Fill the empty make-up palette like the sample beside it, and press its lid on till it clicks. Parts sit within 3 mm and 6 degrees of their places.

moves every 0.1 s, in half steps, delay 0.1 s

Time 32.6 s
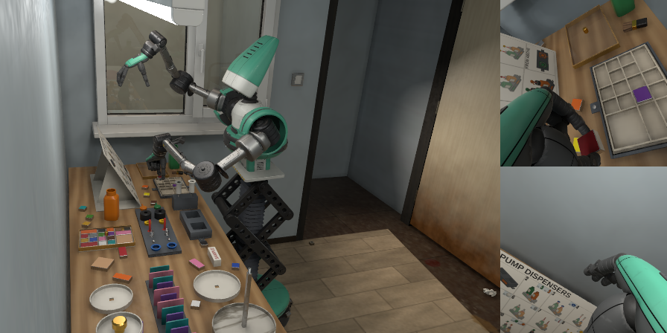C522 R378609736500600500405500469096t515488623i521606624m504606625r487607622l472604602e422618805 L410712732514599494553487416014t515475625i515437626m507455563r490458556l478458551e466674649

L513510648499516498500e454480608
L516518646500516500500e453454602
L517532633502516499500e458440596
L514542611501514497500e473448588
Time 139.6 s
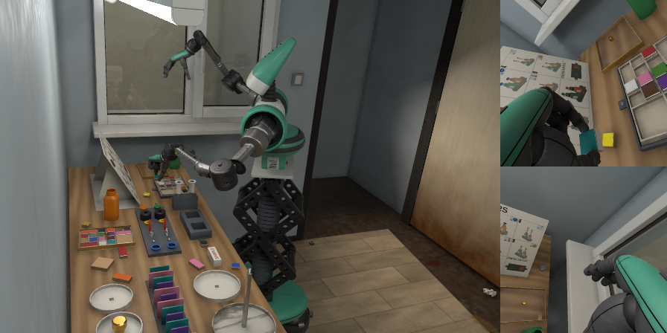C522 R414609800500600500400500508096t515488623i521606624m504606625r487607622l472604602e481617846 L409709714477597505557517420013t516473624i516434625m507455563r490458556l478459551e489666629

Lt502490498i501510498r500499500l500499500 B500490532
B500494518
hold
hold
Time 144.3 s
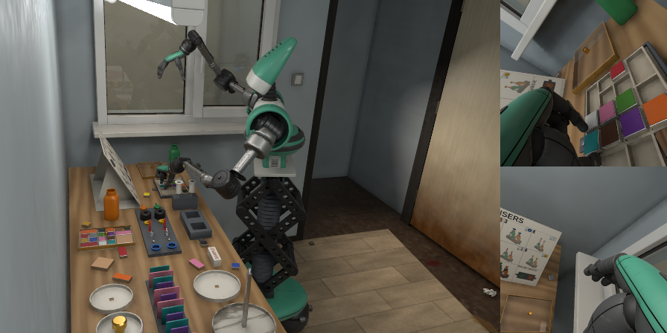C522 R411609794500600500400500501096t515488623i521606624m504606625r487607622l472604602e475617845 L410731743469595508552524418019t516477624i515430625m507455563r490457556l478458551e487685651

L500454461498492494500m500500506r500501505l501502505
L500444440498482489500m500500506l500501504
L497436417497474485500m500500505r500500502
L499434405497472481500r500500502l500500502e509454446
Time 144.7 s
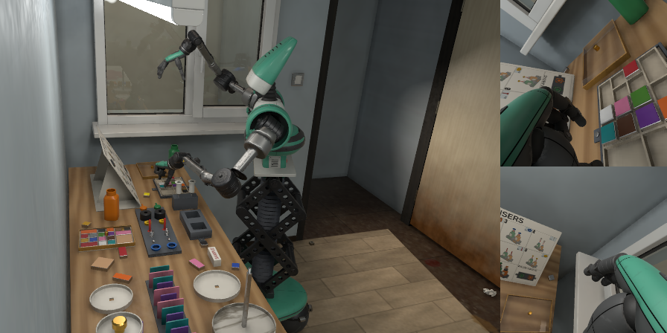C522 R411609794500600500400500501096t515488623i521606624m504606625r487607622l472604602e475617845 L410721734473596505559521422030t515485624i515422625m507456571r490459562l478460556e488680644

L496432394498470479500m500500502r500500502e511446444
L497436391498470479500r500500502l501500502
L497436391498468479500
L498438393500470478500
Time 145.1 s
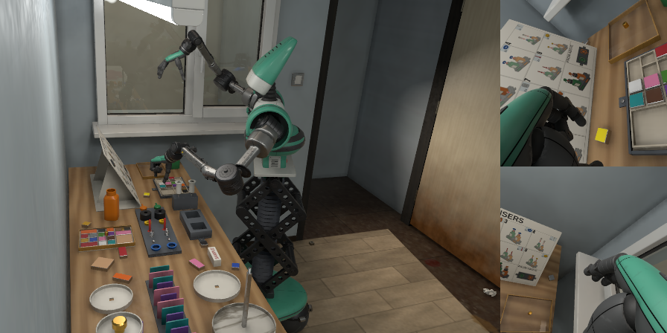C522 R411609794500600500400500501096t515488623i521606624m504606625r487607622l472604602e475617845 L410708713485599500576511436031t515485624i515422625m507456574r490459564l478460558e492670634

L499442402502472482500r500501501l500501501
L498450415502476484500
L500464435501482487500r500501501
L498474453501486490500
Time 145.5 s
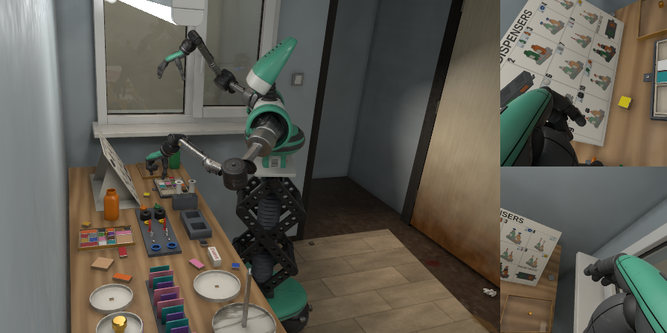C522 R411609794500600500400500501096t515488623i521606624m504606625r487607622l472604602e475617845 L410698695497600499587502451031t515485624i515422625m507456574r490460565l478461559e496662627

L499482469
L499488481
hold
hold
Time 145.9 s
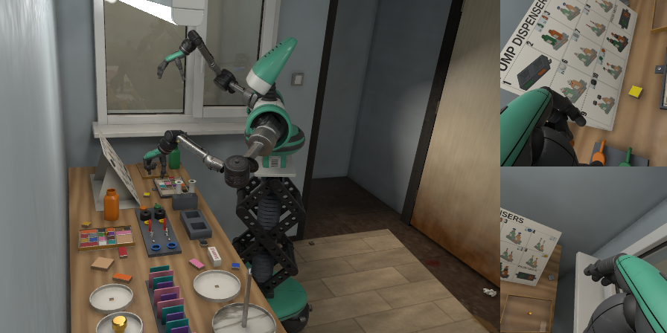C522 R411609794500600500400500501096t515488623i521606624m504606625r487607622l472604602e475617845 L410694689500600500589500455031t515485624i515422625m507456574r490460566l478461559e497660626

hold
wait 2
L499500498
L496504493500498500500e499492498
L489510483501494497500e498486497
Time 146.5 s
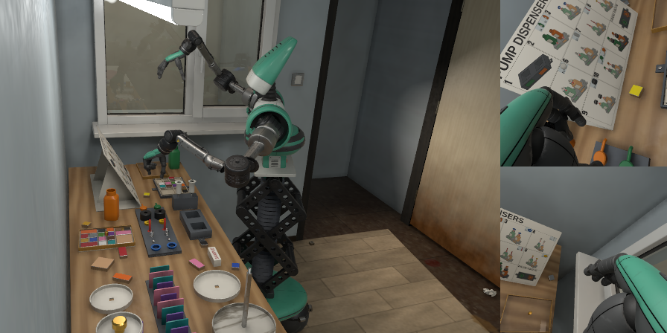C522 R411609794500600500400500501096t515488623i521606624m504606625r487607622l472604602e475617845 L409695689500600500589500455031t515485624i515422625m507456574r490460566l478461559e497659626

L480520467501490494500e496476493
L471528450500484493500e494470492
L464534428500478493500e496468491
L461534406498472494500e501464490
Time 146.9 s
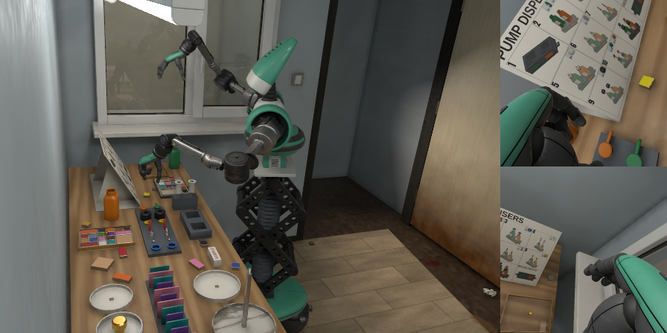C522 R411609794500600500400500501096t515488623i521606624m504606625r487607622l472604602e475617845 L404700679505600500593496464031t515485624i515422625m507456574r490460566l478461559e496654624

L461534384498468494500e502458489
L464530360498462497500e508456487
L469526340497458499500e514456486
L479520329497456502500e517462486
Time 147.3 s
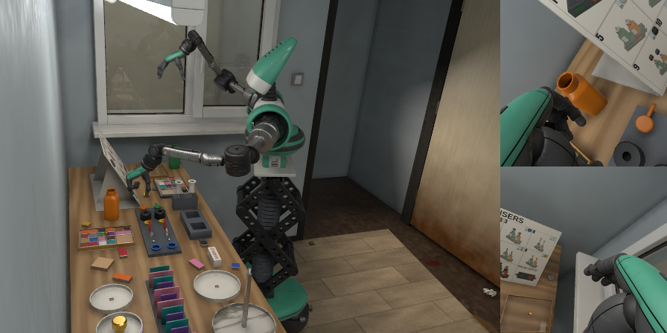C522 R411609794500600500400500501096t515488623i521606624m504606625r487607622l472604602e475617845 L397706653508600501599492488031t515485624i515422625m507456574r490460566l478461559e497646622

L488512325496456505500e520466487
L500506329497458507500e525472488
L509498342497460507500e522476490
L517496363497466507500e523480492
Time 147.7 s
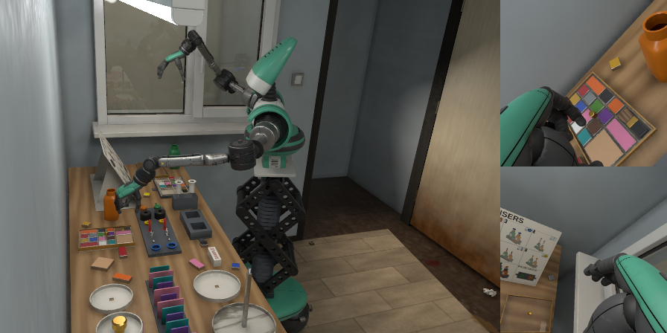C522 R411609794500600500400500501096t515488623i521606624m504606625r487607622l472604602e475617845 L396707619504600501598496517031t515485624i515422625m507456574r490460566l478461559e501640620

L517496392497474507500e517486493
L513496426496482505500e514492496
L508498461497490502500e503496498
L503498486498496501500
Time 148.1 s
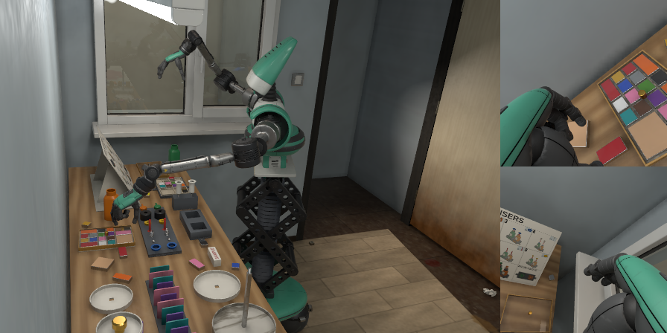C522 R411609794500600500400500501096t515488623i521606624m504606625r487607622l472604602e475617845 L398707602500600500595500531031t515485624i515422625m507456574r490460566l478461559e503638619

hold
hold
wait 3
L499500503
hold
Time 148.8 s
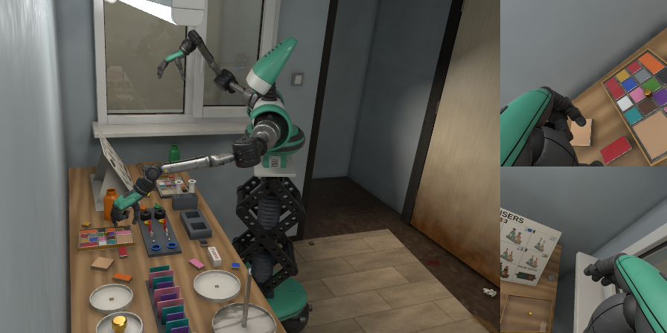C522 R411609794500600500400500501096t515488623i521606624m504606625r487607622l472604602e475617845 L398707602500600500595500531031t515485624i515422625m507456574r490460566l478461559e503638619

hold
hold
L499516498
L499538496
L497566492500498500500
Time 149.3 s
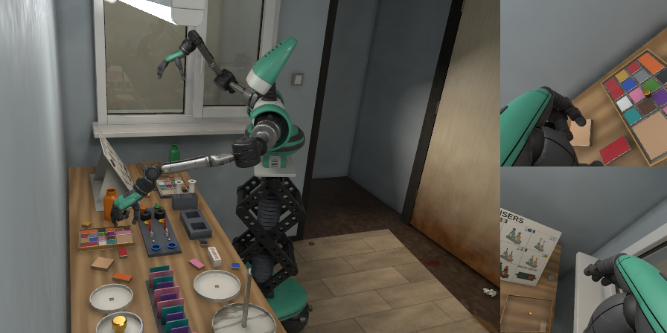C522 R411609794500600500400500501096t515488623i521606624m504606625r487607622l472604602e475617845 L398709602500600500595500531031t515485624i515422625m507456574r490460566l478461559e502639619

L496580491500496500500
L494580492500494500500
L496568493
L497546495
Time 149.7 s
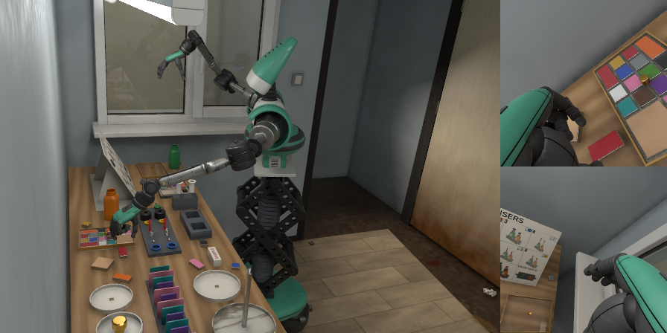C522 R411609794500600500400500501096t515488623i521606624m504606625r487607622l472604602e475617845 L397724601500600500594500534031t515485624i515422625m507456574r490460566l478461559e496644622

L499528496498498501500
hold
L500504500
hold
